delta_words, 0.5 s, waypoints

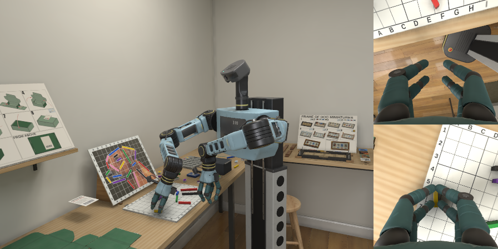R -158 554 1193, -38 92 7, 19 0 98, 0, tips 19 -7 130, 19 7 130, -19 11 131, -19 -10 131. L 80 515 1184, 0 100 0, 67 0 74, 26, tips 19 21 131, 19 -21 131, -19 -21 131, -19 21 131. Base. Camera 585, -1 15 99, 100 4 0

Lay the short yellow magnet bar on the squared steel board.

R left 2 up 11 away 3 tipaway 0 open 25t500486500i500514500m500514500r500486500 L right 15 away 62 ccw 37 open 5t500502500i500498500m500498500r500503500 B500500500
